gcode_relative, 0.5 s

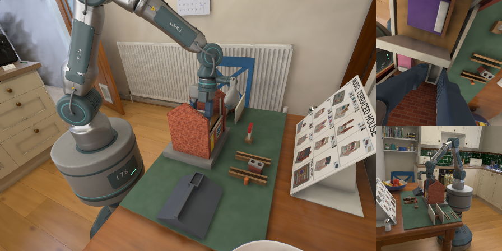R 441 230 911, 3 -23 -97, 99 16 -1, 25. Base. Camera 774 -278 1341, -52 63 -57, 81 58 -9

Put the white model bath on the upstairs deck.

G91 G1 X0.5 Y-2.1 Z-6.4 A0.1 B-0.6 C0.0 S16.8
